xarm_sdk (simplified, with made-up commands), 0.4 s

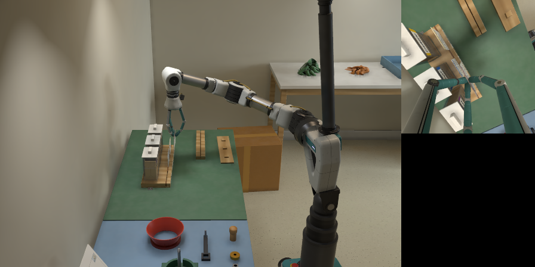R 650 -396 199, -1 0 -100, -37 93 0, 0, tips 0 -6 198, 6 3 199, -5 1 199. Base. Camera 808 1618 1156, -13 -89 -43, -99 14 0
arm.set_servo_cartesian([650.5, -395.7, 198.5, -180.0, -0.4, -158.3])
arm.set_gripper_position(0)
arm.move_thumb(0.0, -6.2, 198.3)
arm.move_index(6.1, 3.4, 199.4)
arm.move_middle(-4.7, 1.4, 198.6)
base.move(0.0, 0.0, 0.0)

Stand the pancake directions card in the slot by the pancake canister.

arm.set_servo_cartesian([697.1, -306.4, 150.6, -180.1, -0.1, -158.3])
arm.set_gripper_position(10)
arm.move_thumb(0.0, 1.8, 195.4)
arm.move_index(-8.5, -4.8, 193.4)
arm.move_middle(7.7, -4.9, 193.5)
base.move(0.1, 0.0, 0.0)
